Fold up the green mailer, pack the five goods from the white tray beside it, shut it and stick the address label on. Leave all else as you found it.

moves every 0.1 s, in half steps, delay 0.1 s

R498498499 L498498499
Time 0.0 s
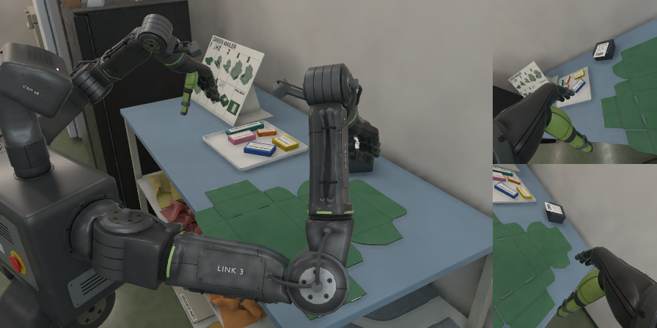C529 R546600431500600500562500578096t515488623i521606624m504606625r487607622l472604602e526614370 L470594511500600501438501422096t515512623i521394624m504394625r487393622l472396602e396584525

R498492499 L497494501
R496480500e500484500 L496482500e500484500
R496466500e499468497 L496466498e500468500
R496454500e500458500 L496454498e501456498
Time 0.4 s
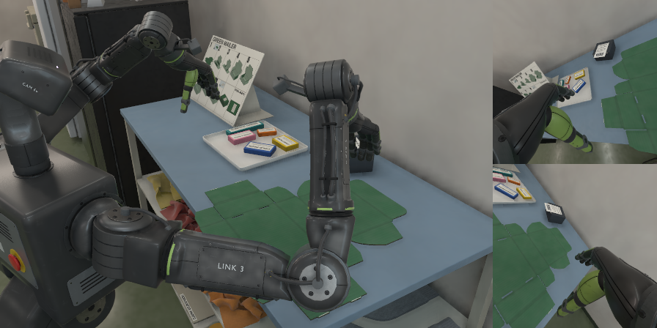C529 R546596431500600500562500578096t515488623i521606624m504606625r487607622l472604602e526610371 L470590511500600501438501422096t515512623i521394624m504394625r487393622l472396602e396580524

R498448499e502456505 L498450499e503454497
R497446501e502452505 L497446501e503454497
R497452501e500456500 L497452501e501456498
R496458500e499460497 L496458498e500460500
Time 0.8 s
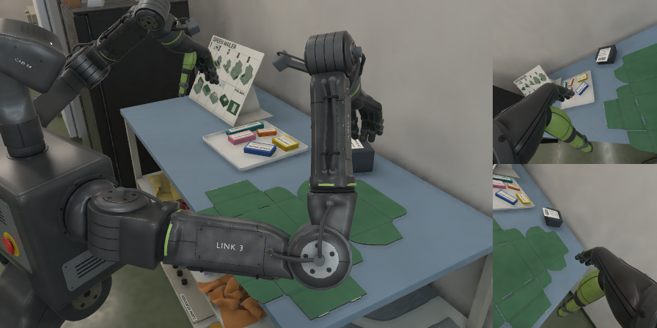C529 R546585431500600500562500578096t515488623i521606624m504606625r487607622l472604602e526600372 L470580511500600501438501422096t515512623i521394624m504394625r487393622l472396602e397570524

R496456498e499460497 L496458498e500460500
R496458498e499462497 L496460498e502460501
R498456499e500460500 L497458501e502458501
R497456501e499458497 L497456501e500456500
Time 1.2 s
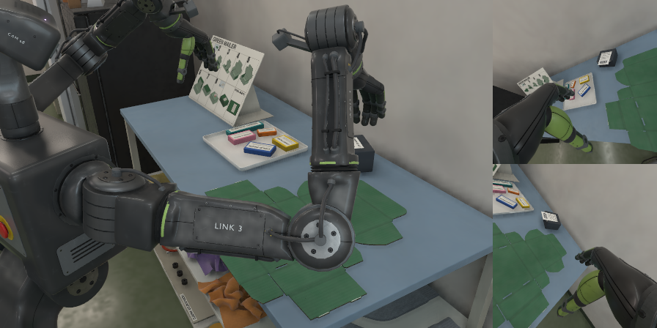C529 R546578431500600500562500578096t515488623i521606624m504606625r487607622l472604602e526594372 L470572510500600501438501422096t515512623i521394624m504394625r487393622l472396602e397564524

R496460500e499460493 L496462500e499460502
R496474500e498472490 L496476498e501474503
hold
R498498499
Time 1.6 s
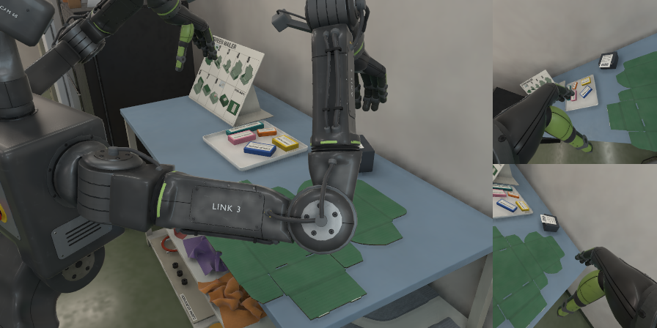C529 R546572431500600500562500578096t515488623i521606624m504606625r487607622l472604602e526585370 L470566511500600501438501422096t515512623i521394624m504394625r487393622l472396602e396555525

hold
hold
hold
L496496500 B499500498
B493500488
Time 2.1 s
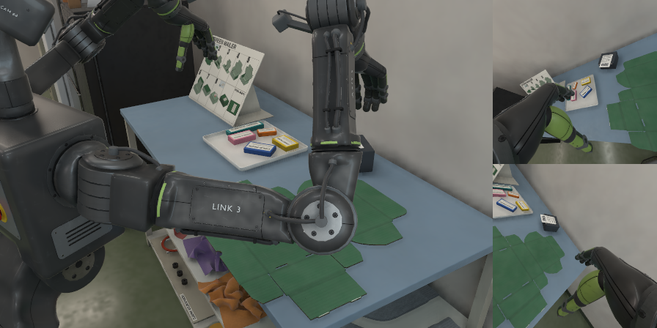C529 R546572431500600500562500578096t515488623i521606624m504606625r487607622l472604602e526585370 L470566511500600501438501422096t515512623i521394624m504394625r487393622l472396602e396556525

B483499472
B474499456
B466499444
B461500435
